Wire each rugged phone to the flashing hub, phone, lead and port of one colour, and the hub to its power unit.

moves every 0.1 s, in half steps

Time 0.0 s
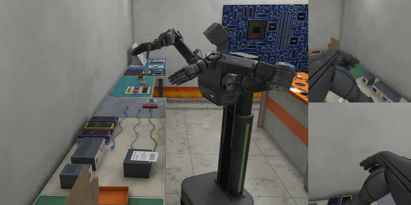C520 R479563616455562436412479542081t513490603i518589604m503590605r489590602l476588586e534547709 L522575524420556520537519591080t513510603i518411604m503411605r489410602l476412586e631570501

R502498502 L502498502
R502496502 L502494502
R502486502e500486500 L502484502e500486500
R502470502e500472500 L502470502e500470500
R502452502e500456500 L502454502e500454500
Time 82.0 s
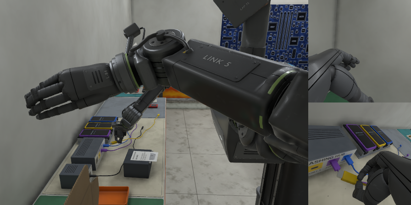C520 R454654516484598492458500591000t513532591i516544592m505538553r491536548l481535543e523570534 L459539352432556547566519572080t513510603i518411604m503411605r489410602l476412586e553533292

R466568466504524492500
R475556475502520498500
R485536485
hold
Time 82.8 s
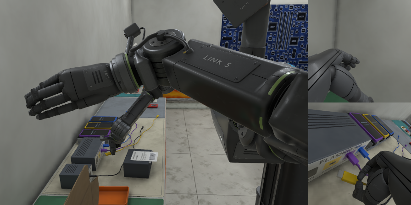C520 R448665511487599496470500595000t513532591i516544592m505538553r491536548l481535543e513578524 L460539352432556547566519572080t513510603i518411604m503411605r489410602l476412586e553533292

R500500492502526500500t505518489i504484488
R497500490502538500500t505518488l501500501
R497500488502544500500t505518487i504483487m500499501r500500501e464508460
R495500488502546500500t505519487e459502454
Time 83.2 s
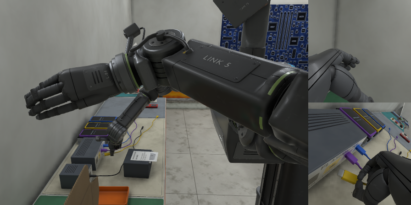C520 R448665509486599499489499599000t513533590i516544592m505537554r491536548l482535544e509579520 L459539352432556547566519572080t513510603i518411604m503411605r489410602l476412586e553533292

R495500486502546500500i505482486e457498450
R495500488502546498500t505520486e455496447
R495500488502546498500e459498446
R495498488502544500500t504517489i503485489e465500450
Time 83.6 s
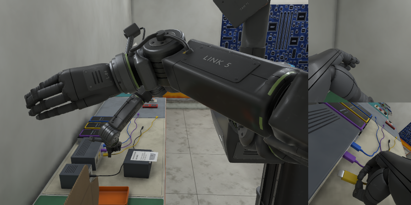C520 R447666508487599503513499599000t513533590i516544592m505537554r491536549l482535544e503578513 L460539352432556547566519572080t513510603i518411604m503411605r489410602l476412586e553533292

R495498490502538500500t504514492i503487492m500500501e469500454
R498498492502526500500t503510494i502490494r500499501l500499501
Rt502507496i501493496m500500502r500499502l500499502
Rt502505497i501495497m500500503
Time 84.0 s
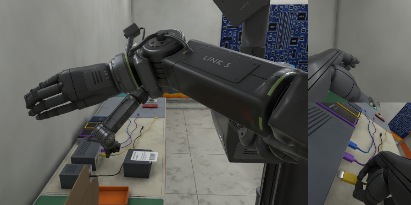C520 R446666507488599506527497596000t513532591i516544592m505537556r492535550l482534545e499578507 L459539352432556547566519572080t513510603i518411604m503411605r489410602l476412586e553533292

hold
Rt503506497m500500503r500500502l501500502
Rt503507497i501494497
R502500502500502500500t503508496i501493496m500500501
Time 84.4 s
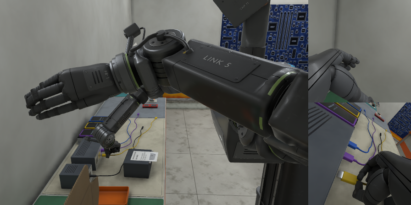C520 R446666507488599506528497596000t513532591i516544592m505537559r492535552l482534547e499578507 L460539352432556547566519572080t513510603i518411604m503411605r489410602l476412586e553533292

R500500500500508498500e491500484
R496500500500512498500t503509495i502492495e484500475
R494500498500512498500
R492498498t503510494i502491494m500500499r500500499l500500499
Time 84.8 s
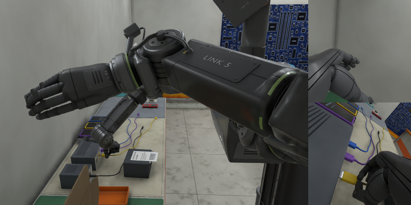C520 R445666506490599507532497595000t513532591i516544592m505537559r492535552l482534547e498578505 L460539352432556547566519572080t513510603i518411604m503411605r489410602l476412586e553533292

R492498500
R494498502t503512493i502490493
R492498500
R492498498t503513493i502489493m500500499r500500499
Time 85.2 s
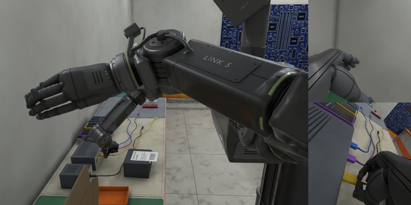C520 R444666506490599507534497594000t512533591i516544592m505537558r492535551l482534547e497578503 L460538352432556547566519572080t513510603i518411604m503411605r489410602l476412586e553533292

R490498499t504513492i502488492l500500499
R488500499
R488500499t504514491i502487491
R486500501
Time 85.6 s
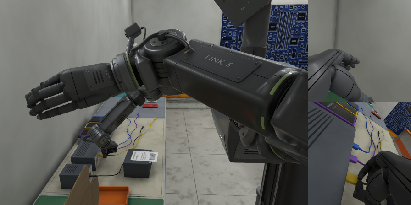C520 R443666506490599507534497594000t512533590i516544592m505537557r492535551l482534546e496579502 L460538352432556547566519572080t513510603i518411604m503411605r489410602l476412586e553533292

R486500499t505515491i503486490m500500499r500500499
R484500499t505516490i503485489
R484500499
R484498499t505512493i503488492
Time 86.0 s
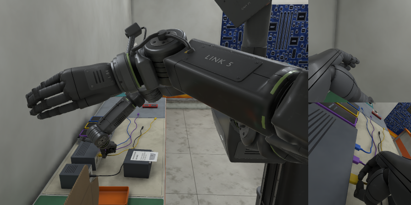C520 R442666506490599507534497594000t511534590i516545592m506537556r492535550l482534546e496580500 L460538352432556547566519572080t513510603i518411604m503411605r489410602l476412586e553533292

R484498499t504509495i502490494
Rt504505497i501493496m500500501r500500501
Rt504504498i501494497m500500502r500500502l501500501
hold
Rt504505497i502491496
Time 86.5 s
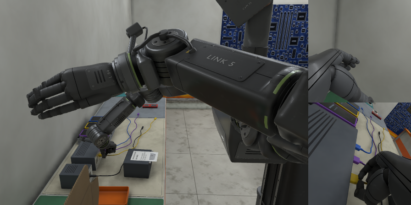C520 R441666506490599507534497594000t511535590i515547593m506537558r492535552l482534546e496580499 L461538352432556547566519572080t513510603i518411604m503411605r489410602l476412586e553533292

hold
R488500501i502490495
R494500502t504502497i501494496m500500501r500499501l500500501
R502500502t503496499i500501498m500500503r500500502
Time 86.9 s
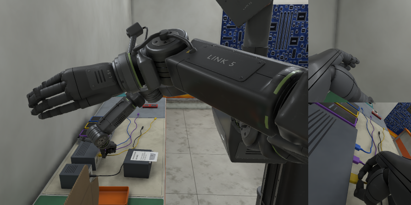C520 R442666506490599507534497594000t512534590i516547592m506537558r492534552l482534547e496580500 L460538352432556547566519572080t513510603i518411604m503411605r489410602l476412586e553533292

R504500502t503491500i499506499m500500504l500500501
Rt503491501r500500502l500500501
Rt503490502i498506500l500500501
R504494500t505492502i499503500l500500501
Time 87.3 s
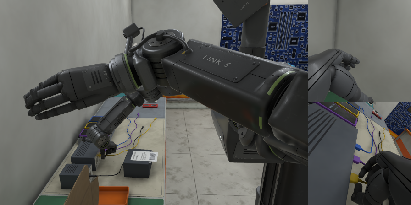C520 R442666506490599507533497594007t514526590i515553591m506537562r492534554l482534548e496579501 L459539352432556547566519572080t513510603i518411604m503411605r489410602l476412586e553533292

R508484498500494500500t504495501i500501500r500500501l500500501
R514470497500486500500t500501500
R518464497502476502500i500499500e508456536
R520464499504466506500
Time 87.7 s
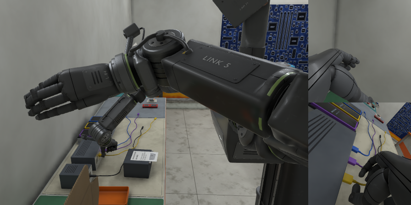C520 R443662506489599507526497597008t515525591i515554592m506537562r492534555l482534549e497576505 L459539352432556547566519572080t513510603i518411604m503411605r489410602l476412586e553533292

R520468499506460508500l500499501
R520470497506454508500
R520472495506452508500
R520472495507450510500
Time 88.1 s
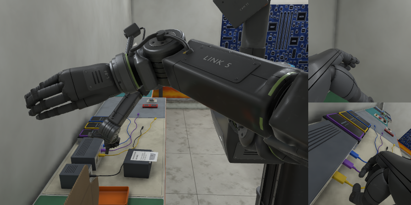C520 R446657505483598507502494600007t515525591i515553592m506537562r492534555l482533550e500569511 L460539352432556547566519572080t513510603i518411604m503411605r489410602l476412586e553533292

R520470495507450510500e524464539
R520470495507450510500
R520470495507452510500e533472542
R520470495507452510500e543488550
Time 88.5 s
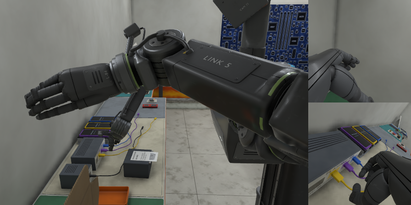C520 R448653504476597505477489597007t515525591i515553592m506537562r492534555l482533550e504564518 L460539352432556547566519572080t513510603i518411604m503411605r489410602l476412586e553533292

R520470495507452510500e551498555
R520470495507450510500e555502555
R520470495507450510500e559508553
R520470495507452510500e561510551
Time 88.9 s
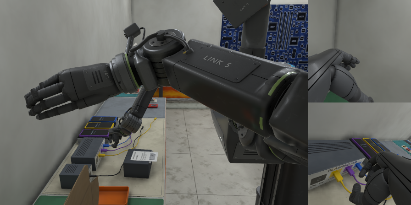C520 R451648503471596501453484587007t515525591i515553592m506537562r492534555l482533550e512564526 L460538352432556547566519572080t513510603i518411604m503411605r489410602l476412586e553533292

R518474497507460510500e555506543
R514480497504468508500e546510533
R508486498502478506500
hold
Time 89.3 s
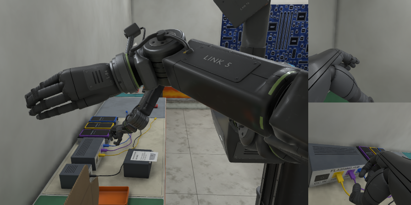C520 R452645503467594498440480577007t515525591i515553592m506537562r492534555l482533550e520565532 L460539352432556547566519572080t513510603i518411604m503411605r489410602l476412586e553533292

hold
R502496500
hold
hold
hold
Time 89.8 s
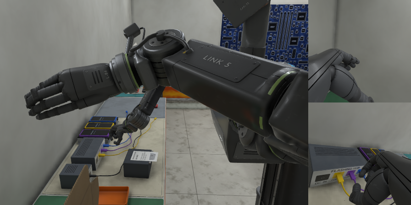C520 R452645503467594498439480576007t515525591i515553592m506537562r492534555l482533550e521565533 L460539352432556547566519572080t513510603i518411604m503411605r489410602l476412586e553533292

hold
B500499500
B500495500
B500489500
B500483500
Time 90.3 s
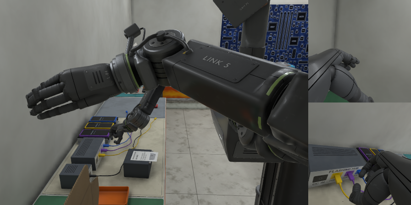C520 R452645505467594498439480576007t515525591i515553592m506537562r492534555l482533550e521565535 L460539354432556547566519572080t513510603i518411604m503411605r489410602l476412586e553533294

B500477500
B500471500
B499465500
B499460500
